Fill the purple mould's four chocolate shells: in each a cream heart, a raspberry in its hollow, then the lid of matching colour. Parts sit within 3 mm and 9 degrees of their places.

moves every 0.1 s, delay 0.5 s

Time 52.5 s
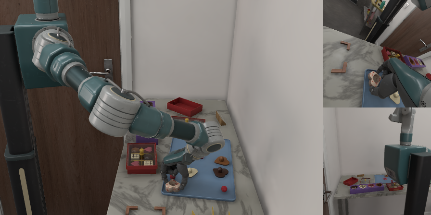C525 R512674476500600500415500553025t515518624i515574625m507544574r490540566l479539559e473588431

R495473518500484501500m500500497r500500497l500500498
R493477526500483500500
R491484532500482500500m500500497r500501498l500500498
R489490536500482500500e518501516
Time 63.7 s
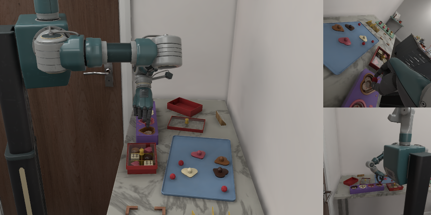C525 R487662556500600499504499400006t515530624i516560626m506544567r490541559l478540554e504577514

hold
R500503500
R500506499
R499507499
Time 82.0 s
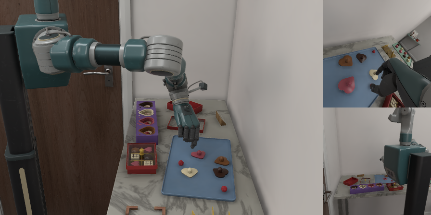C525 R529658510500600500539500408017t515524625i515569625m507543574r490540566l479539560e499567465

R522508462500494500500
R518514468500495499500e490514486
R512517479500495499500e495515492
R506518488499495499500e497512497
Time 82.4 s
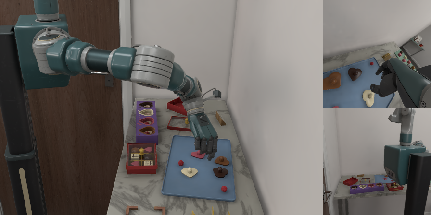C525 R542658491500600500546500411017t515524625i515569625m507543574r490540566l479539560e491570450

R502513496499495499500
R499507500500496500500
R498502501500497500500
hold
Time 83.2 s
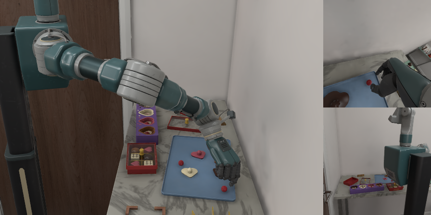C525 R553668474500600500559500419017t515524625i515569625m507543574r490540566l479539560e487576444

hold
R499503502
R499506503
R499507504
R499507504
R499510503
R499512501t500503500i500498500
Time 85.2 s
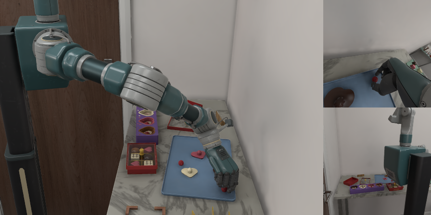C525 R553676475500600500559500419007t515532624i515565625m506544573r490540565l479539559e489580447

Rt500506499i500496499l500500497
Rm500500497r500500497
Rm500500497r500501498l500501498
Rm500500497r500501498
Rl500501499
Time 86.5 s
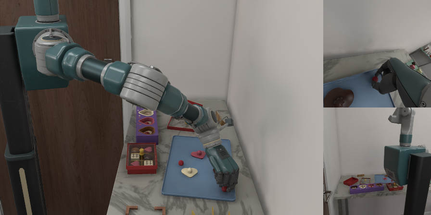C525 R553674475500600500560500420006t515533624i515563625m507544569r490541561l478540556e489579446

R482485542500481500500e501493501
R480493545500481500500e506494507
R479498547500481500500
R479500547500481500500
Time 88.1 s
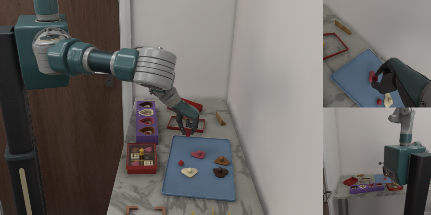C525 R523658538501600500599499515005t515533625i516563626m507544568r490542560l478540555e497571460

R483499537501485500500t499501501i500499501e506499526
R490500519501492500500t499501501l500499505e503501512
Rt500504500i501496500m500500502
Rt500505500i500495500
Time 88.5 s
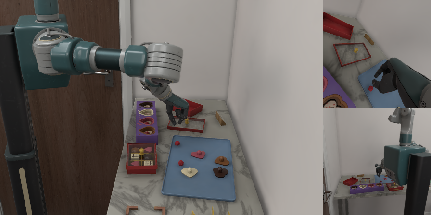C525 R513658558500600499590500543000t516538623i516559624m507544567r490541560l479540554e502571474

hold
Ri500495500
Rt500503499i500497499
R499500499t500507498i501493498m500500498r500500498l500500498
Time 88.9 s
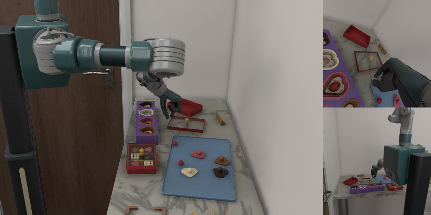C525 R509658567500600500583500555000t515539624i516558625m506544574r490540566l479539560e504571481

R499500495500501500500i501492497m500500497l501500498
R500500492500505500500t501504498i501498498
R500499492500510500500t500495499i499508500m500499500r499500500
R499499494500514500500t500485499i498517501m500500503r500500502l500500501
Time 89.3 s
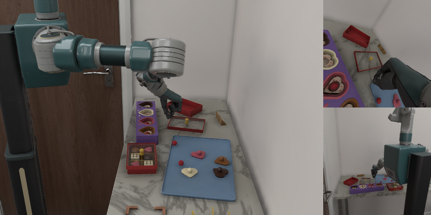C525 R509658567500600500584500555000t515542625i516554626m506544574r490540566l479539560e504571481

R499500494499517500500t500484500i498520501
R500500493499518500500t500487500i499514500
R500500493500518499500l500500501
R499500493500518499500i500501499
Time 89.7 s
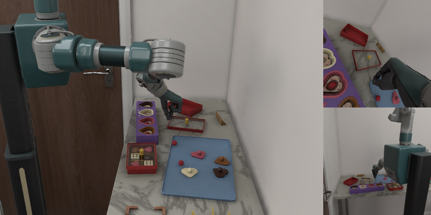C525 R509658564500600500587500548000t515540625i517552626m506543571r490540564l479539558e504572479

R499499493500518500500
R500499493500518500500
R500500493500518500500
R500500494500518500500
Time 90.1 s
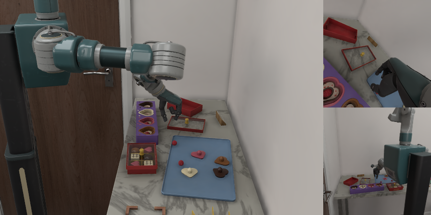C525 R510658561500600500597500524018t515524624i515570626m506544574r490540566l479539559e504574481

R500500494499518500500
R499500493499518500500
R499499493500519500500
R500500493500519500500
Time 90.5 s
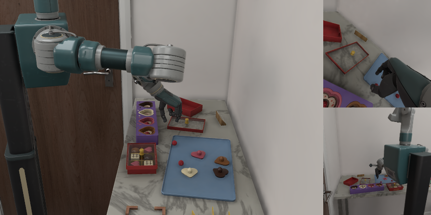C525 R510658558500600500600500497018t515524624i515570626m506544574r490540566l479539560e504577484

R500501493500518500500
R500502493500518500500
R499502494500518499500
R499502494499518499500e501501508
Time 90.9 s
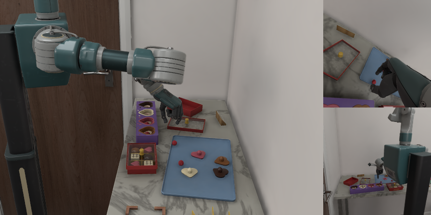C525 R511658554500600500595500470018t515524624i515570626m506544574r490540566l479539560e505580487

R500503494499518500500e502493509
R500503495500518500500e502491508
R500504495500518500500e501494510
R499504495500518500500e501494511
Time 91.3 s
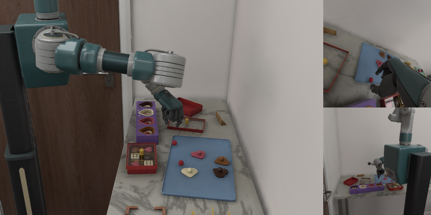C525 R512659551500600500584500445018t515524624i515570626m506544574r490540566l479539560e504583489

R499505496500518500500e501494511
R499505496500518500500e501497508
R500506497500518500500e500504505
R500506498500518500500e499507505
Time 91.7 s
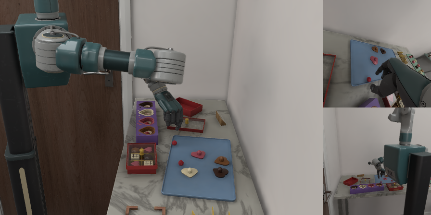C525 R512661548500600500566500425018t515524624i515570626m506544574r490540566l479539560e505581493

R499507498500518500500e500500508
R498508499500517500500e500502507
R499507500500516500500e500505506
R499506500500512500500e499508502
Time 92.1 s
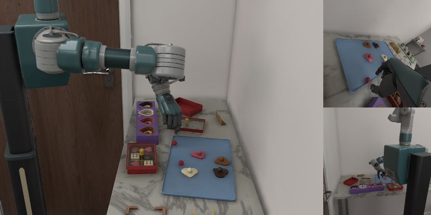C525 R512663546500600500543500410018t515524624i515570626m506544574r490540566l479539560e505580496

R499505500500508500500e499508500
R498503500500504500500e499505500
R498502500e500501501
hold
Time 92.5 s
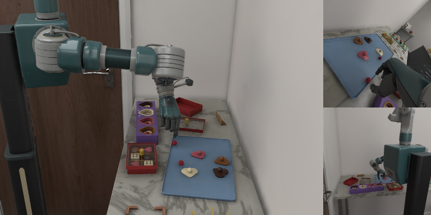C525 R513666546500600500518500402018t515524624i515570626m506544574r490540566l479539560e505581499

hold
hold
hold
R502503500500503500500
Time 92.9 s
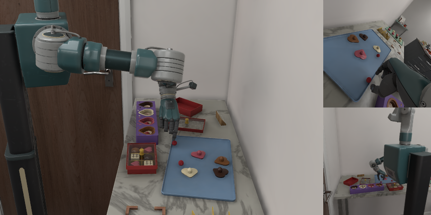C525 R513668545500600500510500401018t515524624i515570626m506544574r490540566l479539560e505583499

R505507500500506500500
R504511500
R501513501
R498512501
R498510501t500503500i500497500
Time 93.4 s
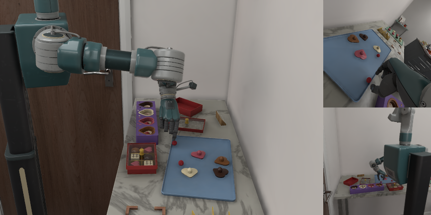C525 R513668545500600500510500401018t515524624i515570626m506544574r490540566l479539560e505583499

R499507500i500497499m500500499
R499505500t501507499i501493499m500500497r500500497l500500498
Rt501501500i500499500m500499500r499500500l501500500
Rt501504499i500497499m500500499r500500499l500500499
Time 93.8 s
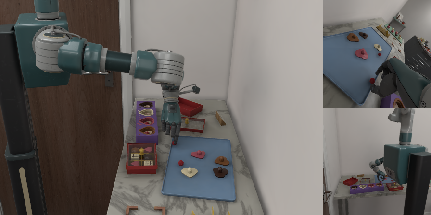C525 R515673545500600500505500400018t515524624i515570626m506544574r490540566l479539560e504587501

Rt500504499i500495499m500500497r500500498l500501498
Rt499502501i499498501m500501501r500500501l500500501
Rt499501501i499500501m500500502
Rt500499500i500501500l500500502
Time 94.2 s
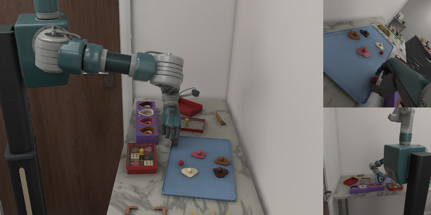C525 R514676545500600500505500400012t515528624i516565625m506544573r490540565l479539559e504588501

Rt501508498i501492498m500500499r500500498l500501498
R499498501m500500497r500500497l501500497
R499496501t500499500i500501500m500500501r500500501l501500500
R499493500t500502500i500498499m500500501r500500501
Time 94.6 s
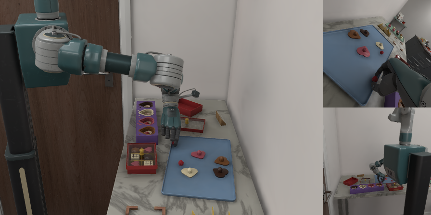C525 R514676545500600500505500400009t515530624i515564625m506543572r490540564l479539558e504588501

R499492500t500504499i501495498m500500498r500501498l500501499
R501492501500498501500r500500497l500500497
R504495501500495503500t500506499r500500497
R508497501499491506500m500500497r500500497l500500498
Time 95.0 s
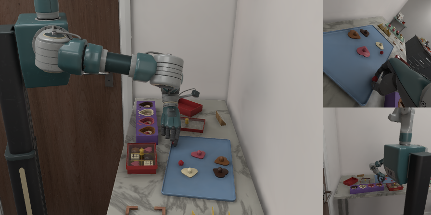C525 R514676545500600500505500400006t515532624i515562625m506543572r490540563l479539557e504588501

R512500501499488508500m500500497l500501498
R514500502498487509500m500500497r500500497l501501498
R514501502498487509500m500500497r500501498l500501498
R513501502498486509500
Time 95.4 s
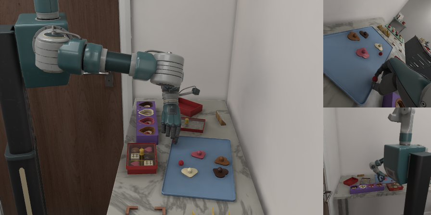C525 R515673545499600500508500400007t515531624i516562624m506544570r490540562l479540556e504586500

R512501502497486509500
R513500502496486509500m500501498r500501499l500500499
R513500502496486509500
R512501502496486508500
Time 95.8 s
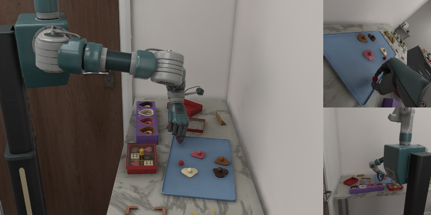C525 R520673546487599496525500403006t515532624i516562624m507544567r490540560l479540554e504585503

R512501502496487508500
R512501502495487508500
R513501502494486507500
R512501503494486507500
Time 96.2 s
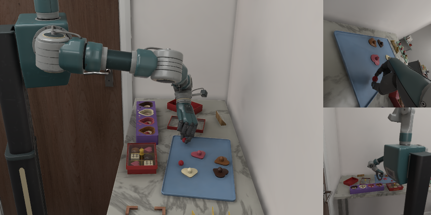C525 R526673546475596487545500410006t515532624i516562624m507544565r490542558l478541553e504585508

R511501503494486507500
R512501502494486507500
R512501502493486506500
R511501503492486505500
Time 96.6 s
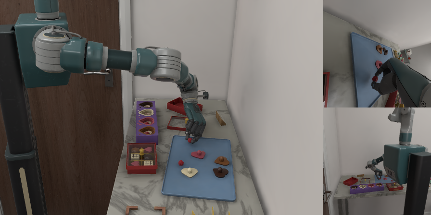C525 R532674546467591474562500421007t515532624i516562624m507545564r490542558l478541552e502587514

R510501503492486505500
R510501502493488505500e492513513
R508501501494490504500e493515508
R504503501496493502500e494514504
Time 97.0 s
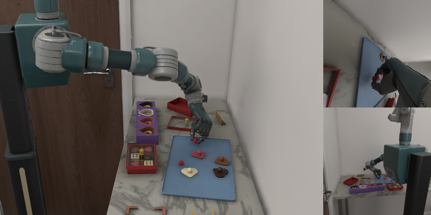C525 R538674547465584459577500436007t515532624i516562624m507545564r490542558l478541552e500589521

R501504500e496511502
R499504500e497509501
R499503500t501506498i500495499e497508501
R498502500
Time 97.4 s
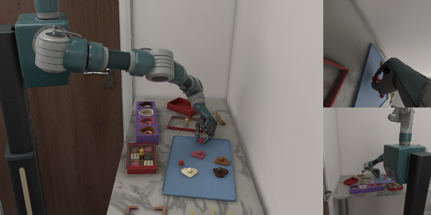C525 R543674547469576443588500452007t515532624i516562624m507545564r490542558l478541552e497594527

R498501500
hold
hold
Rt501503499i501495499
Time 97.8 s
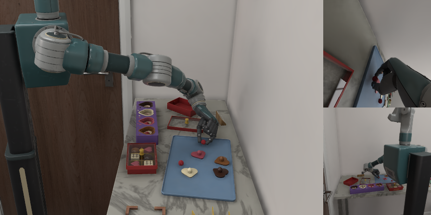C525 R544676548471574440590500456007t515532624i516562624m507545564r490542558l478541552e496597527

Rt500501500i500498500
Rt500499500i500501500
Rt500499500
Rt500498500i500502500
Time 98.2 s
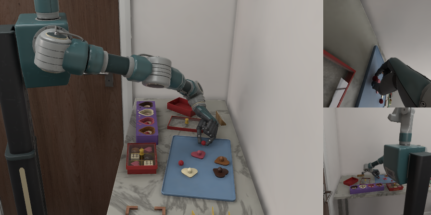C525 R544677547471574440590500456006t515533624i515563625m507545564r490542558l478541552e496598527

Rt500498500i500503500
Rt500496500i500504500
Rt500496500m500499503r500500502l500500502
Rt500496500m500500506r500499505l500500503
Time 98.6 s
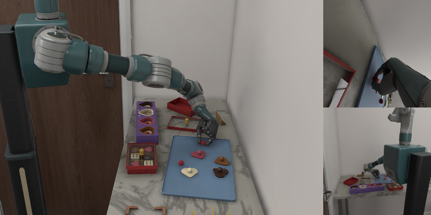C525 R544677548471574440590500456008t515531624i515564625m507545564r490542558l478541552e496598527

Rt500497500i500501500m500500506r500499504l500499503
Ri500501500m500500503r499500504e498504499
R499494500m500500502r500500502l500500502
R498490499500499500500m500500502r500500502l500500502
